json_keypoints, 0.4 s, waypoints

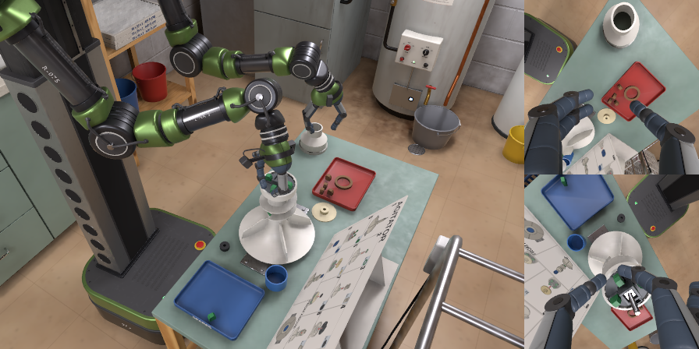R 557 -58 995, -8 1 -100, -81 59 7, 59, tips 0 -16 145, 12 17 147, -12 104 128. L 579 279 943, 0 0 -100, 88 48 0, 51, tips 0 34 146, 12 -33 146, -12 -33 146. Base. Camera 814 -680 1722, -29 64 -71, 91 41 0
{"right": {"points": [566.2, -59.2, 1114.6, 588.6, -81.6, 992.3, 524.9, -35.2, 997.6], "thumb": [0.0, -15.9, 145.4], "index": [11.5, 16.7, 146.9], "middle": [-11.5, 103.6, 128.1]}, "left": {"points": [579.3, 279.1, 1062.5, 610.1, 295.8, 942.4, 548.0, 261.9, 942.6], "thumb": [0.0, 34.5, 145.6], "index": [11.5, -33.4, 146.3], "middle": [-11.5, -33.2, 146.1]}, "base": [0.0, 0.0, 0.000]}

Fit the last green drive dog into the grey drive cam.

{"right": {"points": [541.2, -184.5, 1023.7, 566.1, -210.0, 902.6, 506.3, -159.1, 905.0], "thumb": [0.0, -16.0, 145.3], "index": [11.5, 16.6, 147.0], "middle": [-11.5, 103.5, 128.0]}, "left": {"points": [579.1, 278.1, 1062.8, 610.0, 295.1, 942.8, 547.8, 261.2, 942.9], "thumb": [0.0, 34.4, 145.6], "index": [11.5, -32.9, 146.2], "middle": [-11.5, -33.3, 146.1]}, "base": [0.2, 0.0, 0.000]}
